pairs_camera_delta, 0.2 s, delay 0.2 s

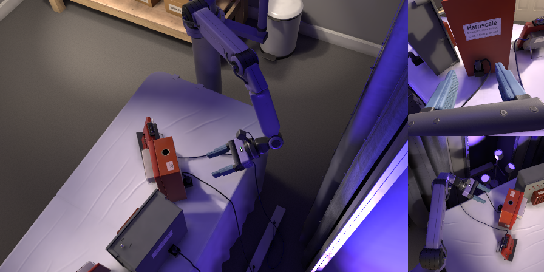R 32 95 1290, -90 38 21, -23 -82 52, 64. Camera 1275, -7 -52 -85

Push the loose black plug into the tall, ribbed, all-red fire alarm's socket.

position x=+2 y=-2 z=-2 grip=+30
